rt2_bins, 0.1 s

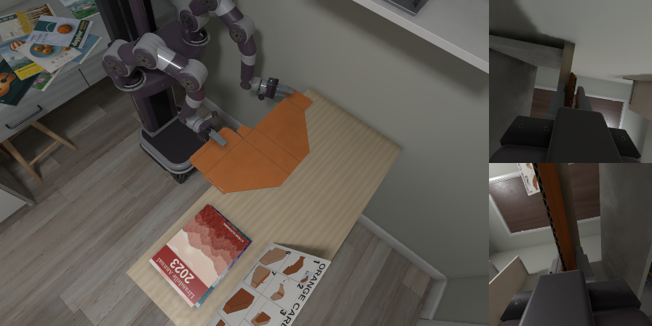R 505 -94 1, 100 1 0, 0 0 -100, 24. L 543 349 3, 90 43 0, 0 0 100, 24. Base. Camera 902 -545 1013, -24 39 -89, 75 65 9

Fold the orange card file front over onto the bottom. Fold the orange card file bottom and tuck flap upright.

0 128 128 128 128 128 128 191 129 129 128 128 128 128 191 128 128 128
